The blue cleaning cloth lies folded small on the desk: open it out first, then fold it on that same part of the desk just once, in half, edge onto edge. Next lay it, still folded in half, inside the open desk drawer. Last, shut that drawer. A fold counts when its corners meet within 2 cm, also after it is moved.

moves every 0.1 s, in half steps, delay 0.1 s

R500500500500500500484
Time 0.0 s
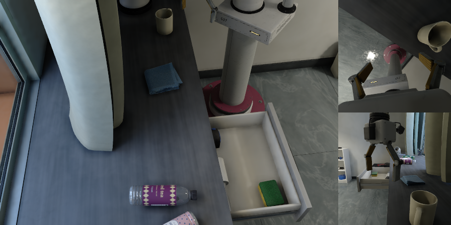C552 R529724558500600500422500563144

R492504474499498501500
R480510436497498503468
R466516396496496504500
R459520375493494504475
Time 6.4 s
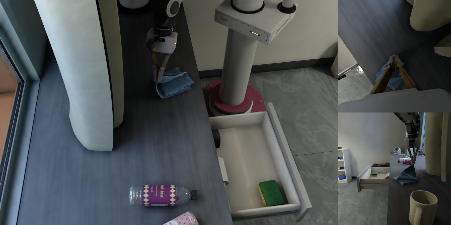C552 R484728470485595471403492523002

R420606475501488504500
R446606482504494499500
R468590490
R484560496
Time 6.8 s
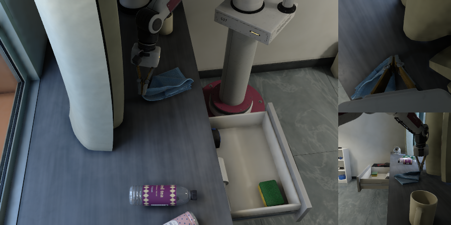C552 R470742466484594470402488515002

hold
hold
hold
hold
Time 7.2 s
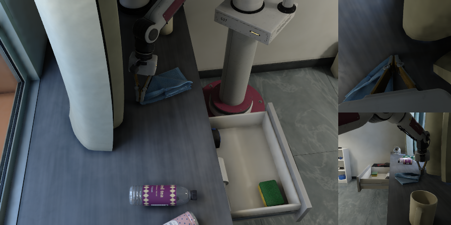C552 R468750465485594470402488514002

R500498500501500499522
R500496500501500499527
R499492499
R500482500
R511454506500500503500
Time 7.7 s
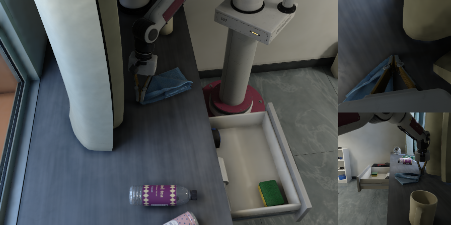C552 R468750465485594471402489515002

R525426514500498506500
R556424523506496506500
R584440532511492503500
R610464538518490502500
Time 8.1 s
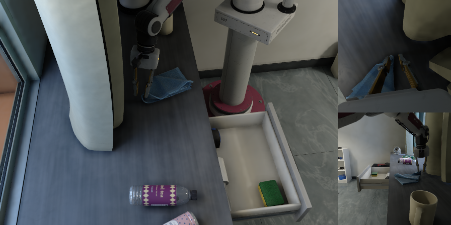C552 R471741467483594471402487514030

R620476543523490500500
R625484543523492497500
R625490545520494495503
R625496545517496492500
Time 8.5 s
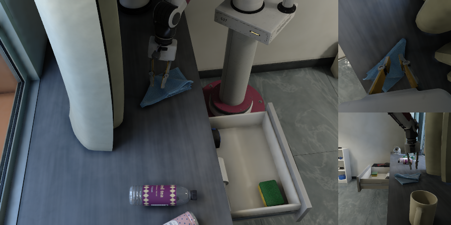C552 R488736473483596479401485507030

R621500544516498490500
R606502537513500490500
R586502531510500490500
R553502520507500493500
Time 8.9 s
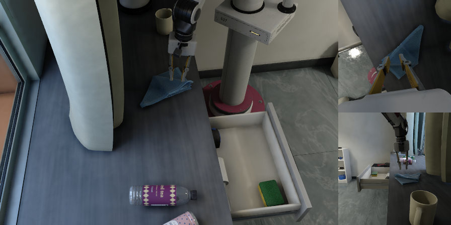C552 R507735479488598487401488505033

hold
hold
hold
hold
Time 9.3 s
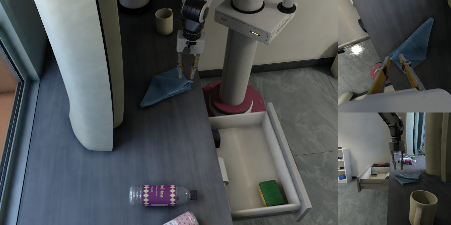C552 R514735482490599490401491504033

R500500500
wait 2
R517526503504496499500
R531552506509494494500
R534570506510494493500
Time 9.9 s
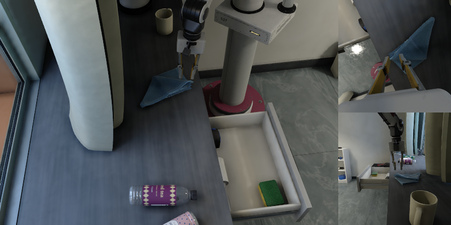C552 R515737482491599491400491504033

R525572506509496494500
R513560502507498496500
R506550500506498497490
R501532501
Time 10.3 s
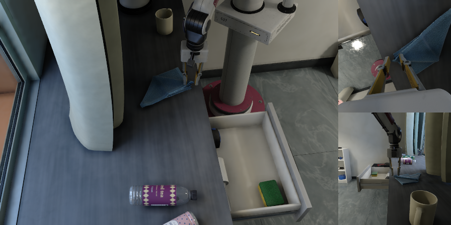C552 R519748483494600496400494501033

R500518503501500499480
R500508503
R500506500500500500467
hold
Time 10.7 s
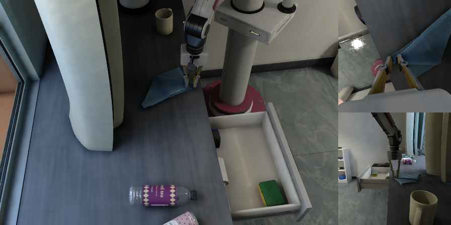C552 R519750483495600497400495501008

R501504501
hold
R500496503
R494470503497500500500
R489446503496500501500
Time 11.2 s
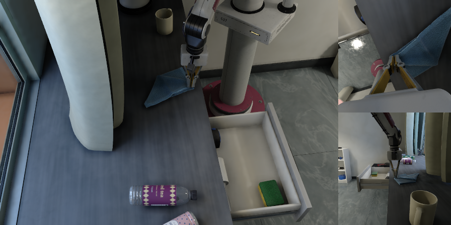C552 R519751483495600497400495500004

R489446503494500503500
hold
R497486500
hold
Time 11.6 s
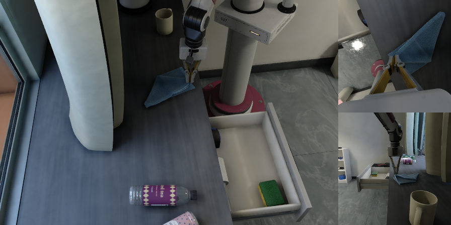C552 R517743483494600494400494501004

hold
R503504500501500513500
R507510499501500527500
R510514499501500538500
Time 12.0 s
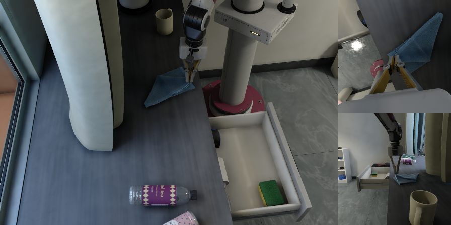C552 R517743483491599494400491501004

R510516499501500544500
R510516499499500545500
R511516497499498542517
R509510497498498530500
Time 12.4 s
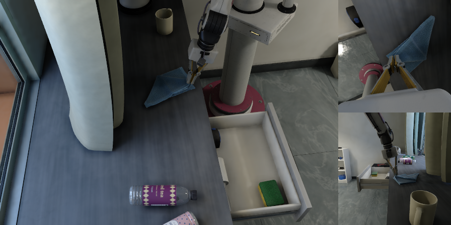C552 R519746483469595495405469501004

R506502497500498517522
R501494499
R503484500
R503460500
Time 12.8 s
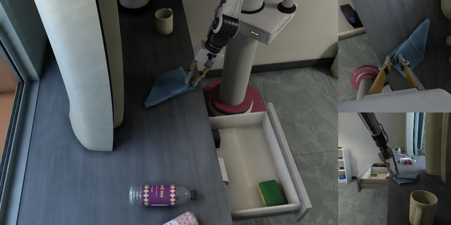C552 R520747483460591495408460500026

R503438500499502499500
R499440499497500489500
R493458498497500477504
R487480498496500467500
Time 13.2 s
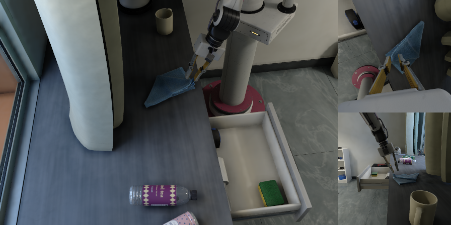C552 R520738483462592494408462501026

R486492497496500462506
R484498496495500460500
R483500494495498460500
R487502496495498472500
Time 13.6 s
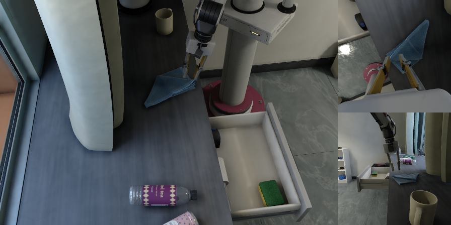C552 R518737483481598492402481501032

hold
hold
R500500500500500497500
hold
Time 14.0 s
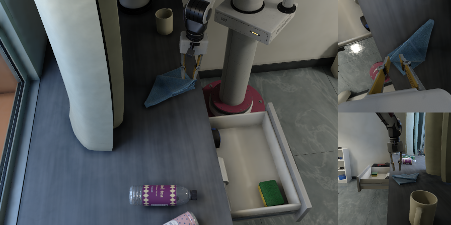C552 R517737482490599490400490501032

hold
hold
hold
R527528513506500492500
R548554523509500483500
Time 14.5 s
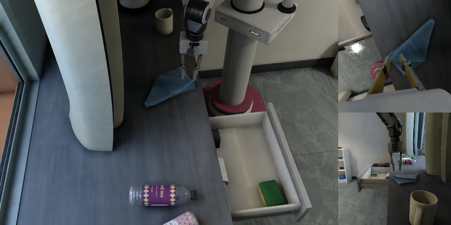C552 R517737482491599490400491501032

R549574525513500482500
R532572516510500487490
R511552506
R500528503503500497480
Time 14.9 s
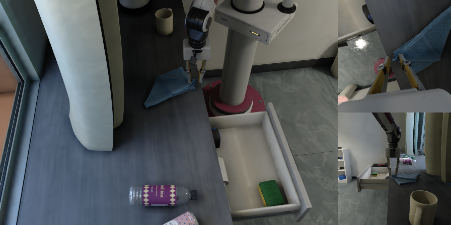C552 R523747485499600496400499501032

R493512501
R490504501500500500468
R490502501
R490502498500500500500
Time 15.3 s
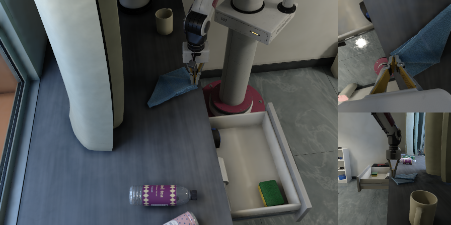C552 R522750485500600497400500501003

R492500500
R494494500
R493472501497500500500
R490452501494500503500
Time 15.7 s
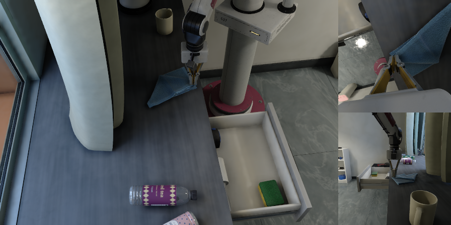C552 R521749485500600497400500501003

R490454501
R494470500
hold
hold
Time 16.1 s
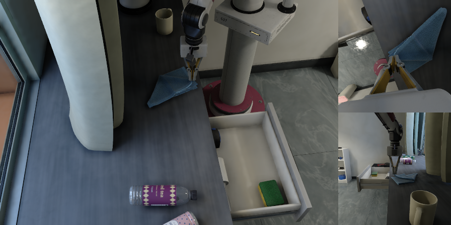C552 R520743486499600494400499501003

hold
hold
R481460510493506501500
R464420518484512504500
R443386528477518505500
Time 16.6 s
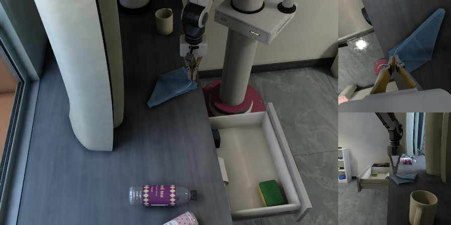C552 R519741486498600493400498502003

R433380532476520507500
R416392537479518507500
R400406541479518507500
R385426545483516505500
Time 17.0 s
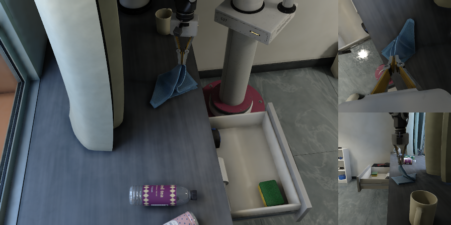C552 R508723491494598481401496512003

R376442548484516507500
R369466549487514507500
R366484552489514506500
R365508551491514506500
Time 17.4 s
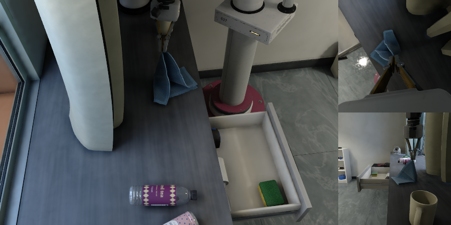C552 R489714498489596473402495520003

R368528551493516504500
R374550548496516501500
R381568544497514497500
R392586538499512496500
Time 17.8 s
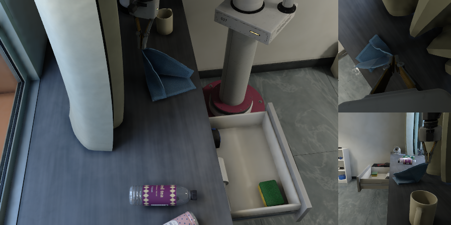C552 R469718506486595471404495528003

R405602534500508494500
R425616529503504494500
R442622520504502493500
R460612514504502493500
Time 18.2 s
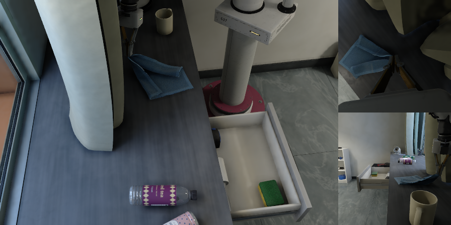C552 R454734511489595472405498531003

R474592508506502494500
R486558505
hold
hold
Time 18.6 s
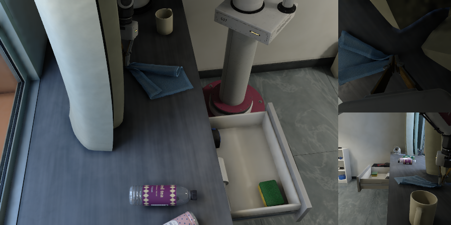C552 R450748513492596474405500532003

R500502500500500500500
R500502500
hold
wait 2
R493502527
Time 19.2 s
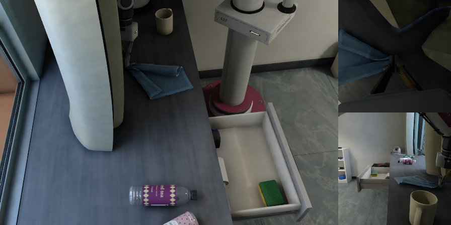C552 R450749513492596474405500532003

R488504548500500500521
R487502552
R493500532499500499527
R497494514
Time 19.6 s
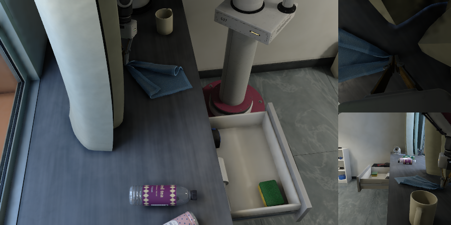C552 R448749518491596474405500532006

R501484504
R510454502500498503500
R524424502501494507500
R554420498508484509500
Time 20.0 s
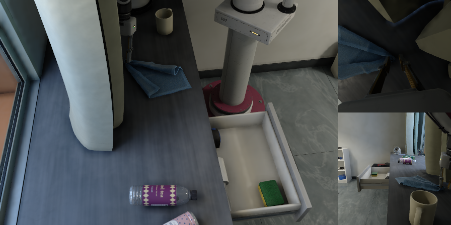C552 R448747520492596474405501532030

R584438491515476510500
R606460486523468509500
R616472485527464507500
R620476483527462507500
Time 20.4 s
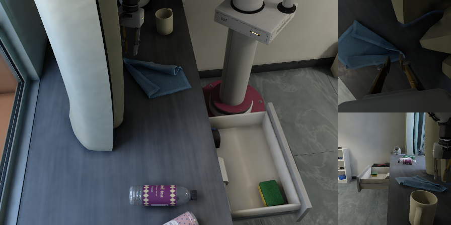C552 R458736519489597478403494521030

R625480482525462506500
R630484479520460503500
R633488476516458499500
R635492475511456494500
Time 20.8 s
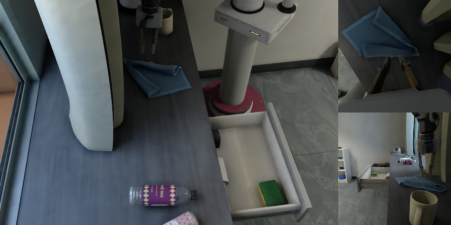C552 R478733516488599489401488500030

R632494475510456493503
R615496477507462493500
R592496483506470494500
R558498488504480496500
